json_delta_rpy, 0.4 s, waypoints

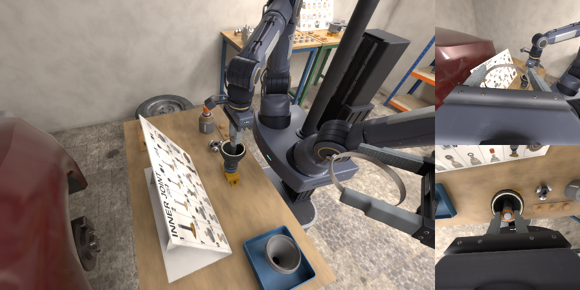R 369 93 205, 0 0 -100, 8 -100 0, 29. L 328 435 438, 59 -79 -18, -80 -60 0, 92. Base. Camera 574 539 656, -22 -67 -71, -96 28 4

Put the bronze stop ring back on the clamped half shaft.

{"right": {"position": {"x": 0.3, "y": 0.3, "z": -10.1}, "rotation": {"roll": 0.1, "pitch": 0.0, "yaw": 0.1}, "grip": 0.18}, "left": {"position": {"x": 0.1, "y": 0.0, "z": 0.1}, "grip": 0.73}, "base": {"forward": 0.0, "left": 0.1, "turn_left": 0.0}}
